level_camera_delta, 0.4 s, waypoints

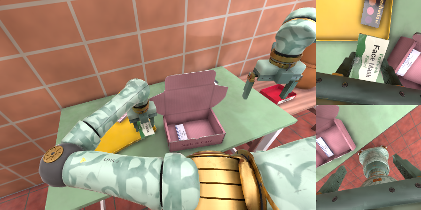R 336 355 398, 0 100 0, 100 0 -8, 110. L -96 521 422, -1 100 5, 95 0 31, 58. Base. Camera 1420, -5 68 73, 100 7 0

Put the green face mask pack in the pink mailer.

R500500500 L658512522499520499496 B500500500
